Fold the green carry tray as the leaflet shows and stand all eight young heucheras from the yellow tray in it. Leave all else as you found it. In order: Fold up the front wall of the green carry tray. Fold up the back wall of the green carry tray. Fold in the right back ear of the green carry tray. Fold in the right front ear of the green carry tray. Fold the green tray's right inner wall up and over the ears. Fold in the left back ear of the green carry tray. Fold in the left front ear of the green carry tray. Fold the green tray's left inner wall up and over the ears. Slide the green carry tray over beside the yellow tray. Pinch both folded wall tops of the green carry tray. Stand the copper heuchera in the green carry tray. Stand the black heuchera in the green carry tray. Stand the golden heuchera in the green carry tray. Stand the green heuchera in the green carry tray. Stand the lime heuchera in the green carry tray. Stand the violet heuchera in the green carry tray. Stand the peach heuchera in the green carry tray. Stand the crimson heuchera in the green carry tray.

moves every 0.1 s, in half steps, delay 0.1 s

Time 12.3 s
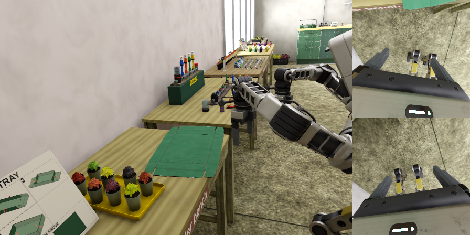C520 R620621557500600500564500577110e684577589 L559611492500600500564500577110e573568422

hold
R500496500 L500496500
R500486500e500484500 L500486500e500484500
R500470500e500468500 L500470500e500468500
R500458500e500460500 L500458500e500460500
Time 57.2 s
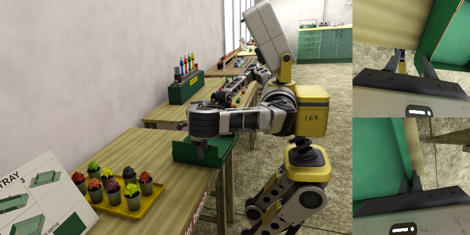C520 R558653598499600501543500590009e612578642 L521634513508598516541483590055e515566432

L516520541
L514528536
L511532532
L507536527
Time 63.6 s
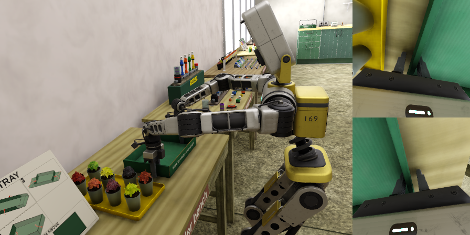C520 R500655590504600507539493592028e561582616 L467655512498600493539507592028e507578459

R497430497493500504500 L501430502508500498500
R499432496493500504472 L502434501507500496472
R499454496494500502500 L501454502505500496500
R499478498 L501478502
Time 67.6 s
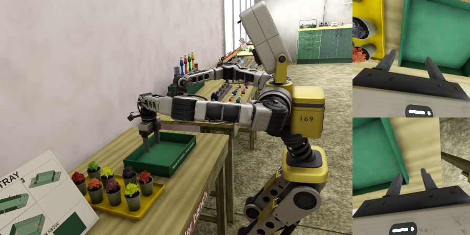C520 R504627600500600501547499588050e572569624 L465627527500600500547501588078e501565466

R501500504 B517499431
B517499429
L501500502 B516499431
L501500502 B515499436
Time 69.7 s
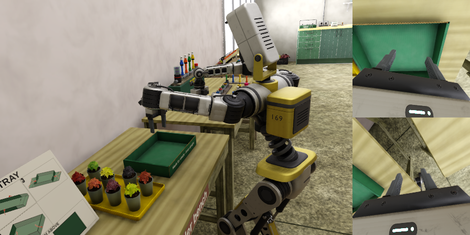C520 R529626636501600500572499570050e601569634 L469627568499600500558500582078e474564496

R464492466500486500500 L487498392499464498500e504510393
R464492468500488500500 L487500394498464501500
R464494468500488500500 L487500394498464501500
R464494466501486502500 L487498392499464498500
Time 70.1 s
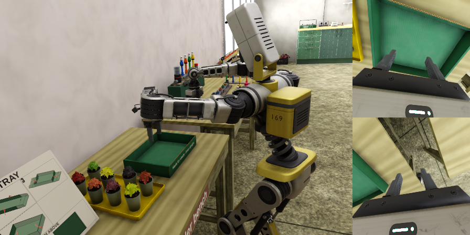C520 R522624629501600500566499576050e594568631 L467627547499600500536500593078e476566478

R464494466501486502500 L487498392499464498500
R464492468500488500500 L489498393498464501500
R466492468500488500500 L489498393498464501500
R466492466500486500500 L487498394500464500500
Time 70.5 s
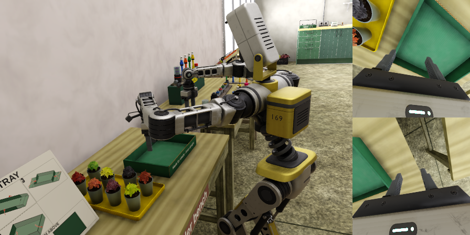C520 R514622622500600500558500582050e587568626 L464626523500600500509500600078e483575456

R464492466500486500500 L487500394500466500500
R464494466500488500500 L487500394498466501500e559556442
R464494468500488500500 L487498394498464499500e560552448
R467494470501488502500 L488500395499464498500e560532454
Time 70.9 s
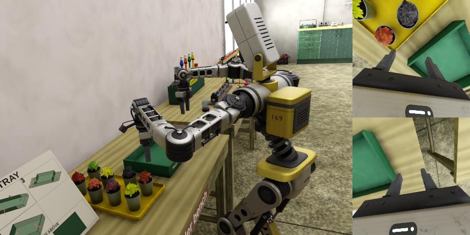C520 R505621613501600500548499588050e577568617 L461626496500600501478499598078e500589437

R472494474501488502500 L489500408498470501500e553510460
R478494481500492500500 L491498428498476501500e542496470
R489498489500496500500 L494498462e519494486
hold
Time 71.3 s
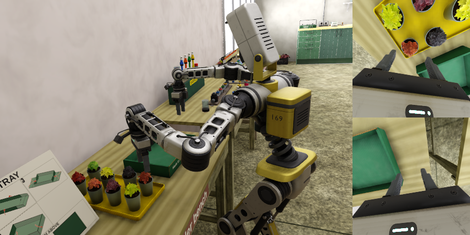C520 R500620609500600500542500591050e572568612 L459626481500600500461500592078e508590432

L500500500
hold
L500504500500498500497
L501528502e507488494
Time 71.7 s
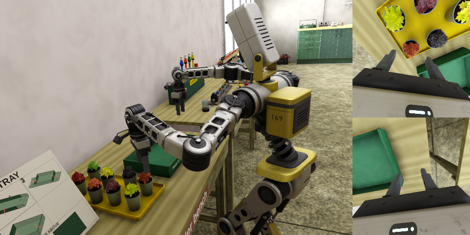C520 R500620609500600500542500591050e572568612 L459626480500600500461500592078e509590431

L502554501e512484491
L502570501e511494493
L501574502500502500497e505498496
L501568502e502502499
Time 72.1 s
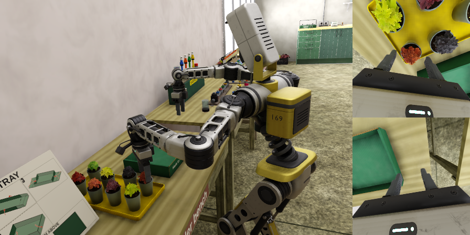C520 R500620609500600500542500591050e572568612 L460638481500600500461500592072e510588430

L501556502501500502497
L501532502
L500510500
L500500500
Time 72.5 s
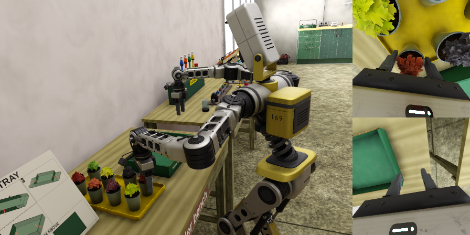C520 R500620609500600501542500591050e572568612 L460648481500600500461500592069e510588430

L500500500500500500497
hold
L500500500500500500497
hold
